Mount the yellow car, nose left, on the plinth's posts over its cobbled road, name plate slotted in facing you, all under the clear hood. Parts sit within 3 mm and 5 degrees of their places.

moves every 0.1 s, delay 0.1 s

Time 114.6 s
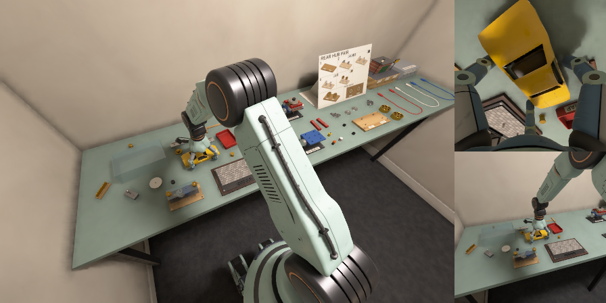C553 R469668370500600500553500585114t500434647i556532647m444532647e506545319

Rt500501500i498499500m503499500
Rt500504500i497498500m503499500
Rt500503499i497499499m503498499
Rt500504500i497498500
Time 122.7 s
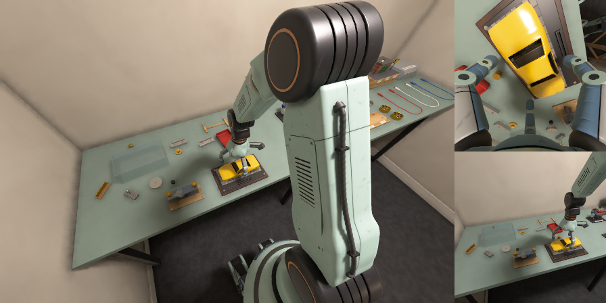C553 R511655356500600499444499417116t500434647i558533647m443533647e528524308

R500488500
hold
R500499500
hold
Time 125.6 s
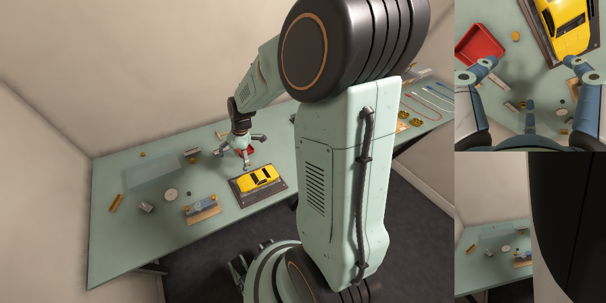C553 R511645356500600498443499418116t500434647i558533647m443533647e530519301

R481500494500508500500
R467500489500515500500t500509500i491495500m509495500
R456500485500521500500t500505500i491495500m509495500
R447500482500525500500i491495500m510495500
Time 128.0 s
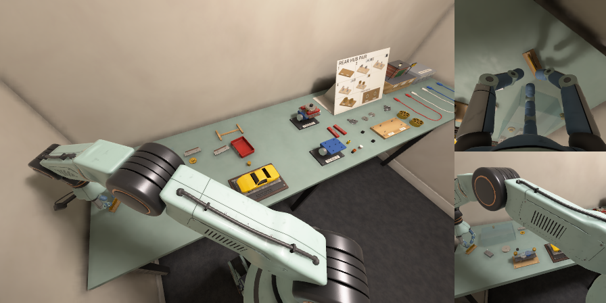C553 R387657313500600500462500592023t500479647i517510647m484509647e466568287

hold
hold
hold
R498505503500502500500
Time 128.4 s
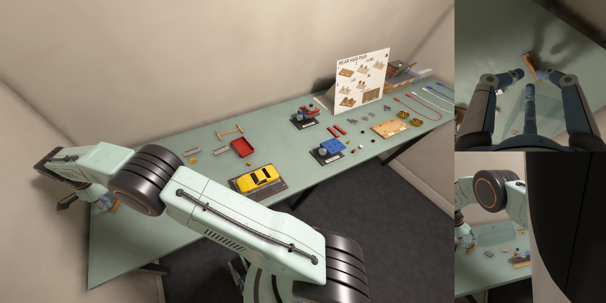C553 R387659313500600500465500594024t500480647i517510647m483510647e465569287

R497510505
R498513504500502500500
R499513502
R499510501
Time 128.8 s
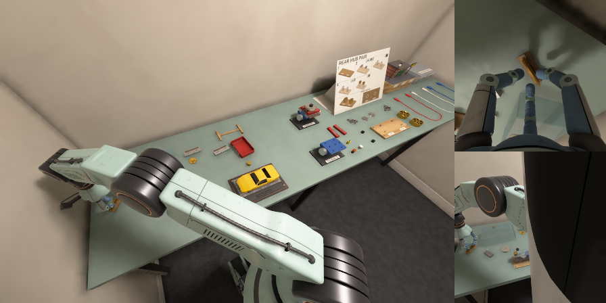C553 R386664315500600500467500595024t500480647i517510647m483510647e464573288

R499507500
R500505500
hold
hold
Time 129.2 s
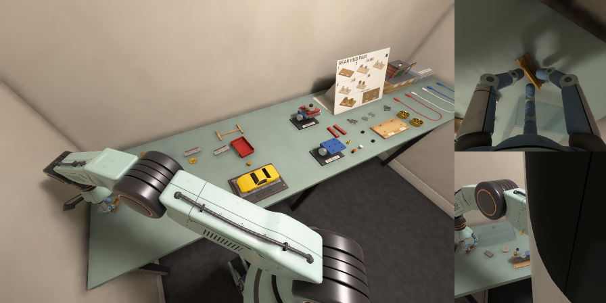C553 R386667315500600500468500595024t500480647i517510647m483510647e463576288

hold
Rt500505500i495497500m505497500
hold
Rt500505500i495497500m505497500
Rt500505500i495497499m505497499
Rt500505500i495497500m505497500
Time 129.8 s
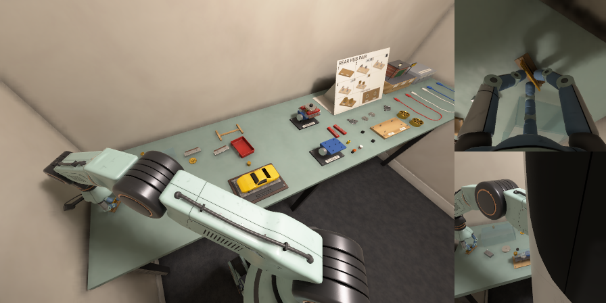C553 R386667315500600500468500595014t500485647i513507647m487507647e463575288

Rt500505500i495497500m505497500
Rt500505500i498499500m505497500
Rt500505500i500500499m501500499
Rt500506500
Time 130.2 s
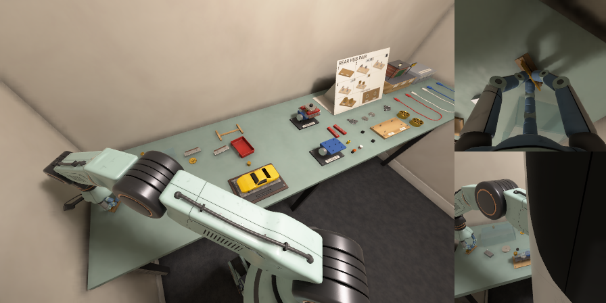C553 R386666315500600500468500595005t500490647i510506648m492504648e463575288

Rt500503498i494496497m505498497
Rt500503497i491494496m508495496
Rt500503497
Rm507497497
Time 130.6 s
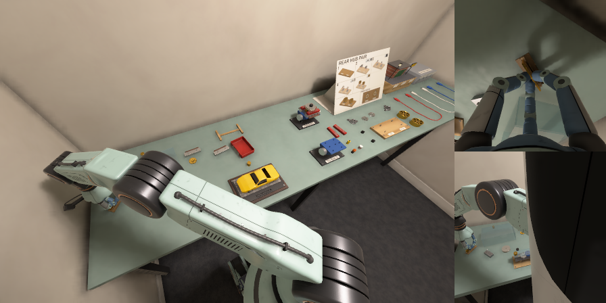C553 R386667315500600500468500595002t500492647i510506647m493504646e463575288

Ri492496497
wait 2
R500496500
R500491500
R500484500
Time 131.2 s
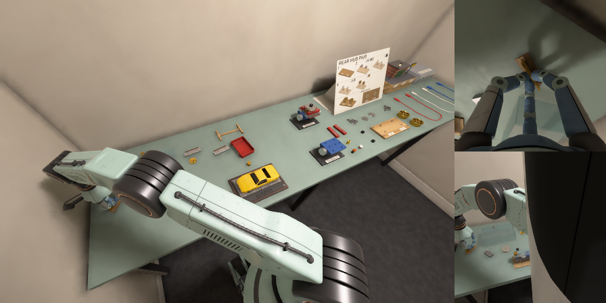C553 R386665315500600500468500595002t500492647i510505648m493503647e464575288

R500477500
R500467500
R500460500
R500459500
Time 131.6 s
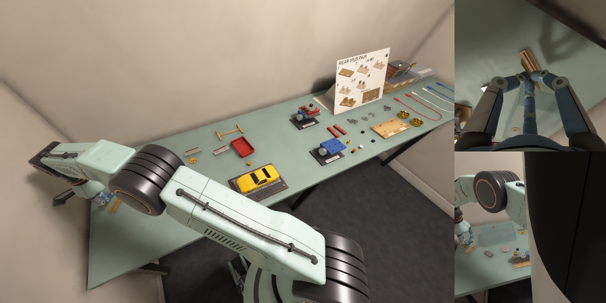C553 R386654315500600500468500595002t500492647i510505648m493503647e465570288

R500463500t500504498i492495495
R500471500
R500480500
R500490500
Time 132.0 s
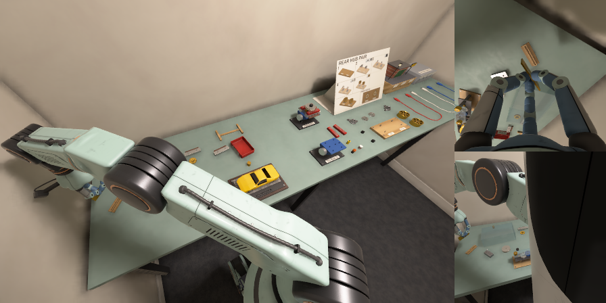C553 R386639315500600500468500595002t500491647i510505647m493503647e467564287

hold
hold
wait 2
B500500499
B498499492
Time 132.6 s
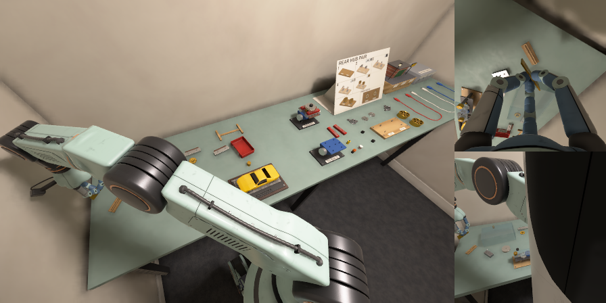C553 R386637315500600500468500595002t500491647i510505647m493503646e467563287

B495497480
B492495465
B489493452
Rt500503499i493494496 B486491441
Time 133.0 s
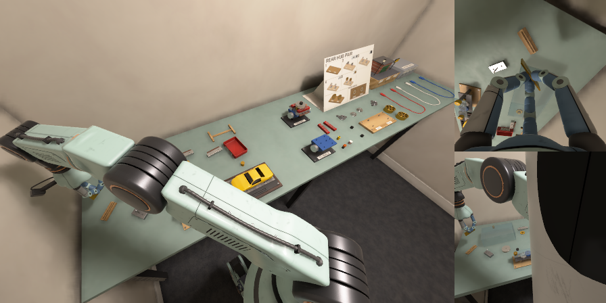C553 R386638315500600500468500595002t500491647i510505647m493503646e466563286

B484490434
B483490430
Rt500505497i491497496m507497497 B483491428
B483491429
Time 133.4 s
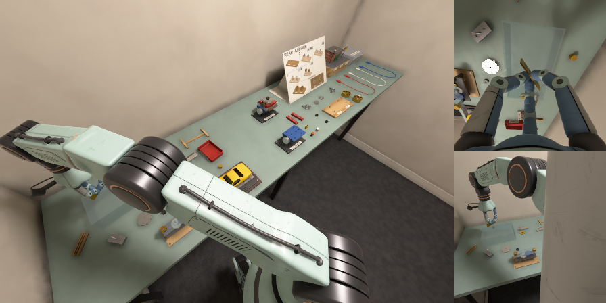C553 R386637315500600500468500595002t500491647i510504647m494502646e465563285

B484491435
B486492443
B489493452
B492495465
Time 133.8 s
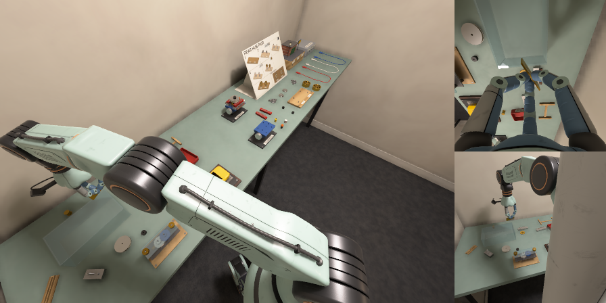C553 R386637315500600500468500595002t500491647i510505648m493502647e466563286

B495497479
hold
hold
hold
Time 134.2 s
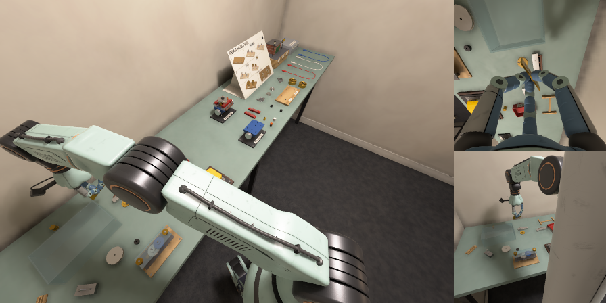C553 R386637315500600500468500595002t500491647i510505648m493502647e467563287

R500500500
hold
Ri492495496
hold
hold
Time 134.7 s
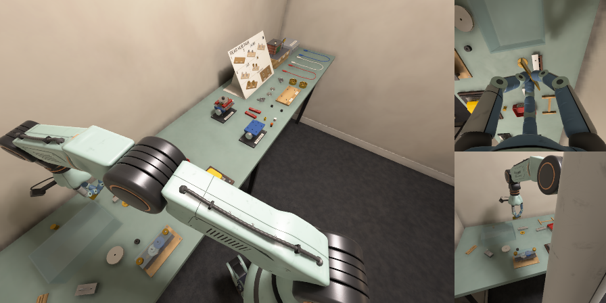C553 R386638315500600500468500595002t500491647i510504648m494502647e467563287

R504500500500496500500
R510500500500492500500
R517500501500487500500
R523501501500482500500
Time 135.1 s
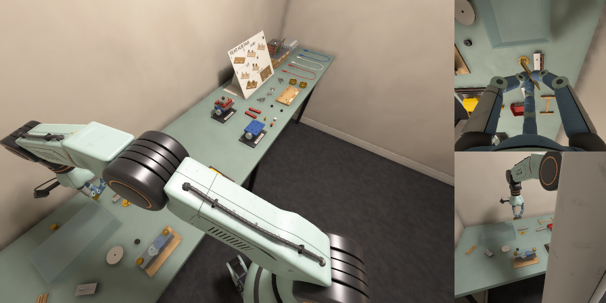C553 R389638315500600500460500592002t500491647i510504648m494502647e469560287

R529501502500476500500
R534501502500472500500
R536501502500470500500
R537501501500470500500
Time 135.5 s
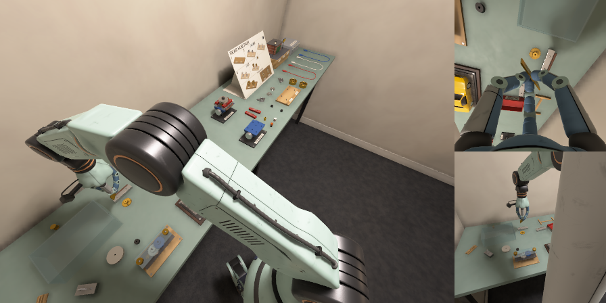C553 R402638316500600500429500570002t500491647i510504648m494502647e477547288

R537501501500470500500t500504498m508498496
R537502501500469499500
R537502502500470499500
R537501502500470499500t500505498i492497496m507498497
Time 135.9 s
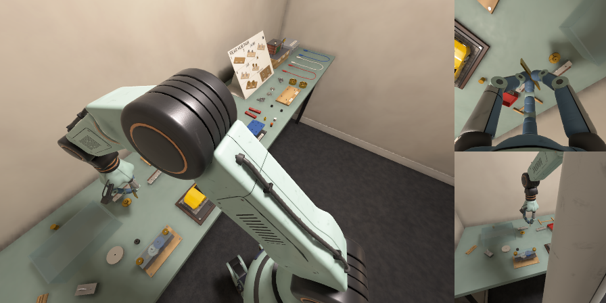C553 R418639316500600500405500531002t500491647i510504648m494502647e487535288

R537501502500469499500
R537501502500469500500
R537501502500469500500
R537501502501470499500
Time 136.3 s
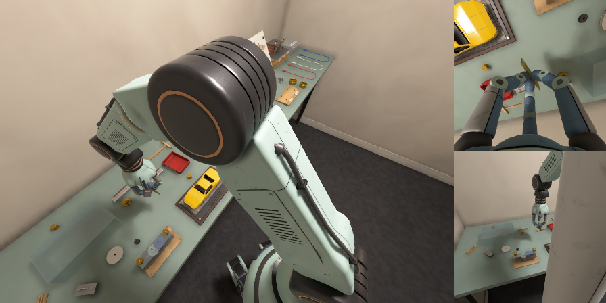C553 R434640317499600500401499485002t500491647i510505648m494502647e497527288

R536502501501470499500
R536502501500469499500
R537502502500469499500
R537502502500470500500
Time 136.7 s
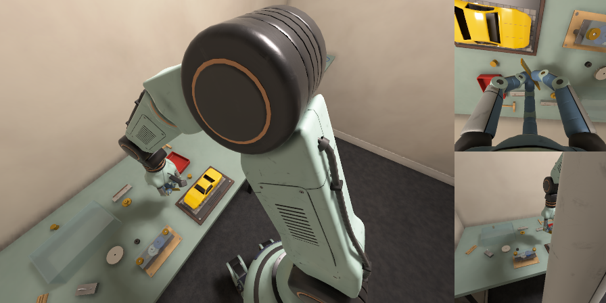C553 R451641318500600500418500443002t500491647i510505648m494502647e506521287

R537501502500470500500
R537501502500469499500
R536502502501469499500
R536504501501470499500
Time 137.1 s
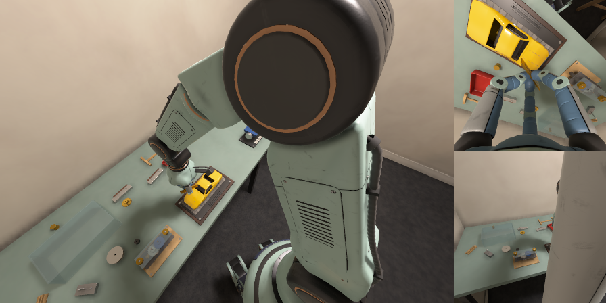C553 R467641319500600500452500412002t500491647i510505648m494502647e515516286

R536505501500472499500
R536507502500474499500
R531510502500485500500
R524514501500495500500
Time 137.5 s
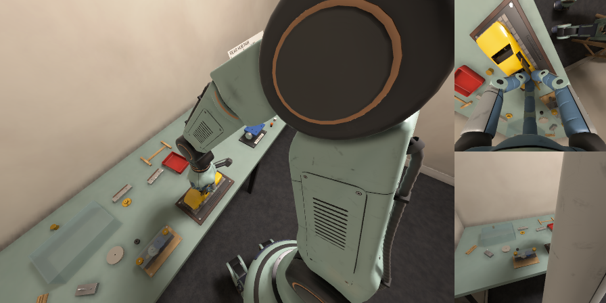C553 R482644319500600500490500401002t500491647i510505648m494502647e522513284

R513516500
R504515500
R500509500
hold
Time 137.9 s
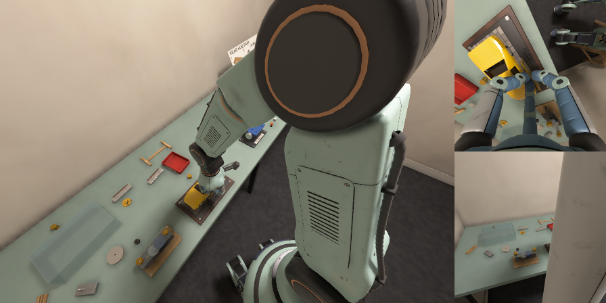C553 R487651319500600500492500400002t500491647i510505648m494502647e522515287

R500500500
hold
R500501500
R500506500
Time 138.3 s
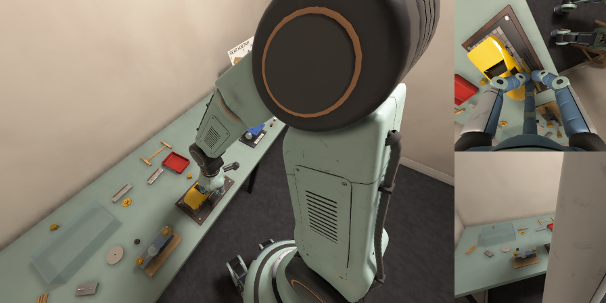C553 R487651320500600500491500400002t500491647i510505648m494502647e522515288

R500512500
R500515501
R500516501
R500515500
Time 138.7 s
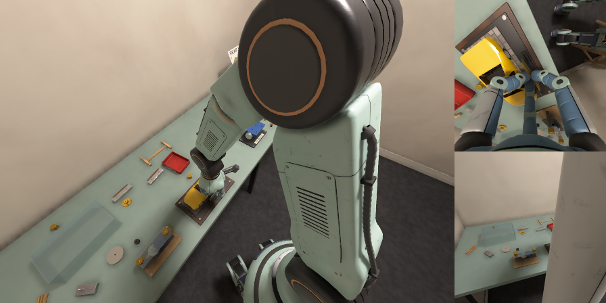C553 R487656320500600500491500400002t500491647i510505648m494502647e519517291

R500513500
R500508500
hold
hold
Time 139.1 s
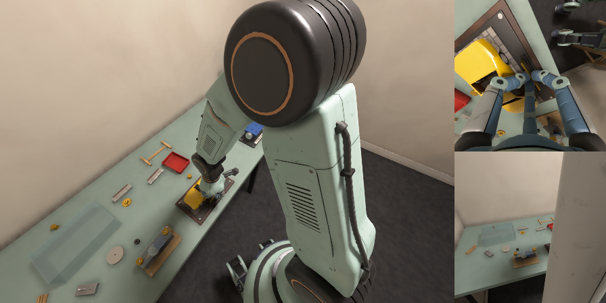C553 R487661320500600500491500400002t500491647i510505648m494502647e516520294

hold
R499500500497500497500
R499500500493499496500
R499500500492499501500
R501500501494500506500
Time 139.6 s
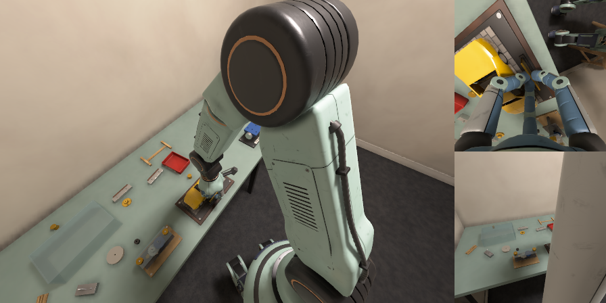C553 R487661320504600495492496400002t500491647i510505648m494502647e515521295

R501501501497500505500
R501503500
hold
R501501499
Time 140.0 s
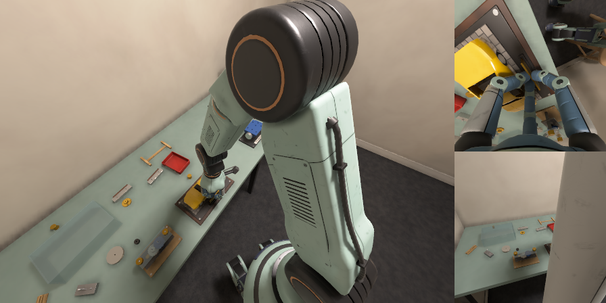C553 R487661320498599489493489401002t500491647i510505648m494502647e516522298

R501501500
R501502501
R500502501502500499500
R500501501503500499500
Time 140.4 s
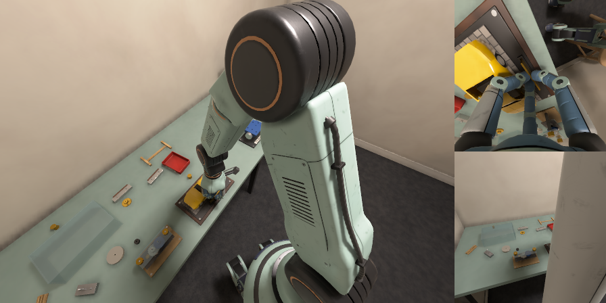C553 R487662320498599489493489401002t500491647i510505648m494502647e515522298

R499501500503500498500
R499502499504500497500
R499502499
R500501500501500499500
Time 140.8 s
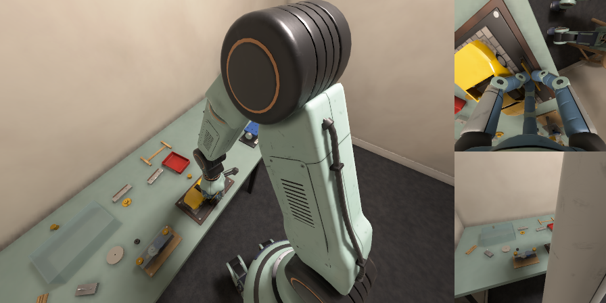C553 R487663320501600494492495400001t500491647i510505648m494503647e514522297

R500500500
hold
Rt500503498i495496497m506498497
Rt500501499i498499499m502499499
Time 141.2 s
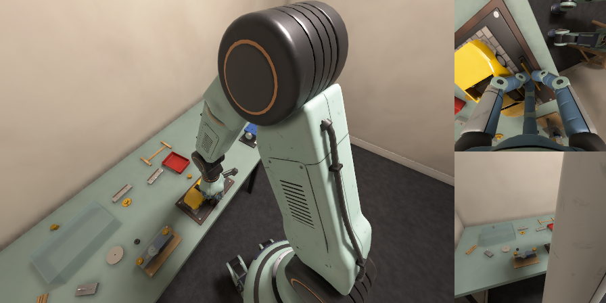C553 R487663320502600495492495400001t500491647i510505648m494503647e514522297

Rt500499500i501501500m499501500
Rt500497500i502502500m497502500
Rt500497500i503502500m496502500
Rm497502500
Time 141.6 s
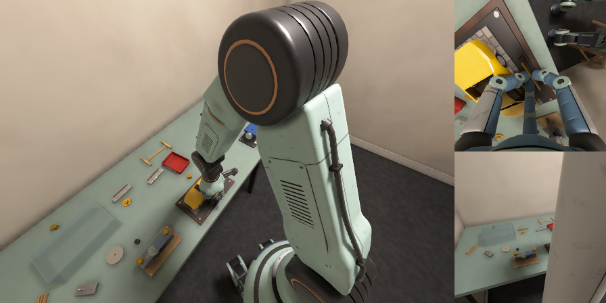C553 R487663320502600495492495400005t500490647i512506648m492503647e514522297

Ri501501500
Rt500499500
R500499500
R500494500
R500487500
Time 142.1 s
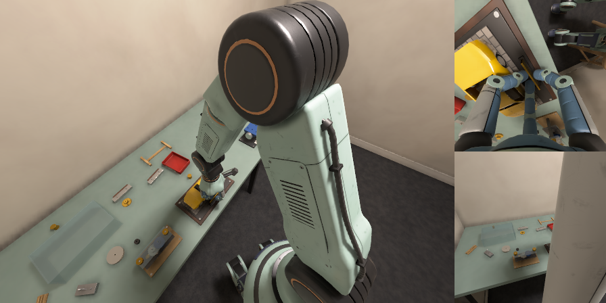C553 R487663320502600495492495400010t500487647i513507648m490505647e514522297

R500478500i499500499m499501500
R500471499i499499499
R500472499i499499499
R500478500
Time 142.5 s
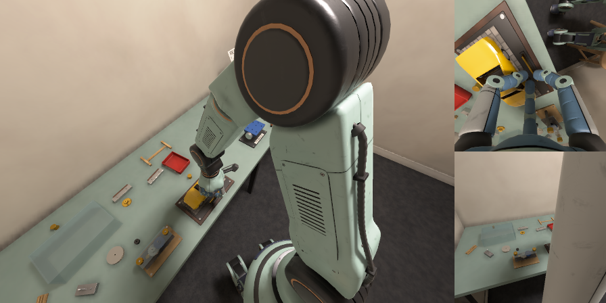C553 R487654319502600496492496400010t500487647i512507647m489506647e519517291

R500489501i499500500
R500497500
R500500500i499500500
hold
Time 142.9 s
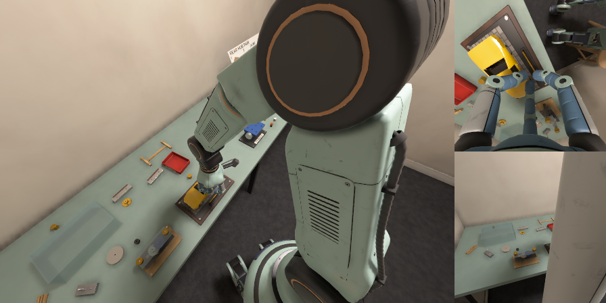C553 R487648319502600495492496400010t500487647i512507647m489506647e522514287

Rm500501500
Rt500486504i513507504m488508504
Rt500454506i541524505m459524505
Rt500428495i562536496m438536496
Rt500427480i566538481m433538481
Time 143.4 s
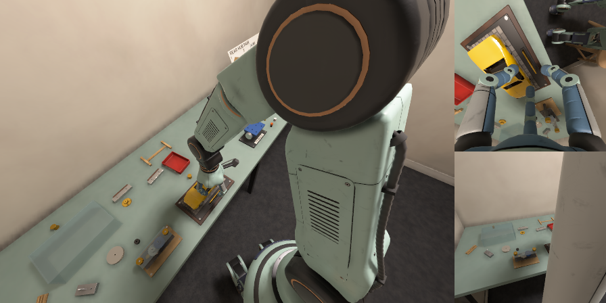C553 R487648320502600495492496400068t500456653i536521653m464521653e522514287

Rt500450475i548528475m452528475
Rt500475483m474515481
hold
Rt500494494
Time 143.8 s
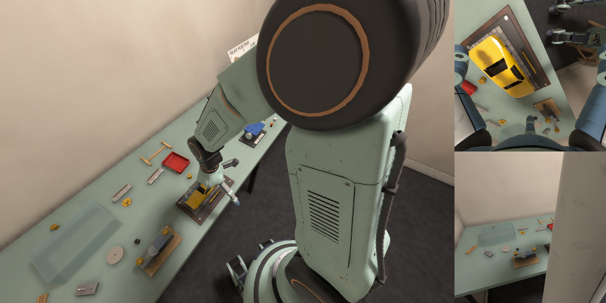C553 R487648320502600495492496400142t500398634i593554631m407554631e522514287

Rt500495494
hold
R498499499t500507506i492495506m508495505
R492495498t500512510i489493508m512493508
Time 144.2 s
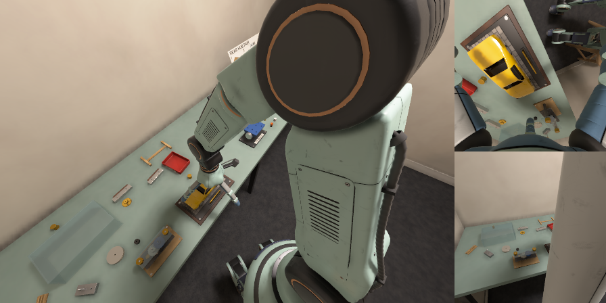C553 R487648319502600495492496400142t500392627i593554631m405555629e522514287

R483493495500503500500t500511509i489493508m510494507
R472495492500512500500t500511508i492495506m510495507
R462497490500521500500t500504502i498499501m504498502
R458499488500526501500t500501500i500500501m500500501
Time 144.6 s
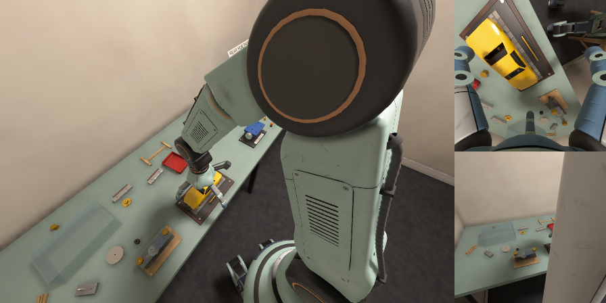C553 R478646317501600496480496402142t500406639i581546639m418547638e520515286

R456499487500529501500t500500499i499500501m500500501
R456500487500531500500t500503502i494497503m505497503
R456500487500531500500t500502502i497499502m504498503
R455500488500531501500t500502502
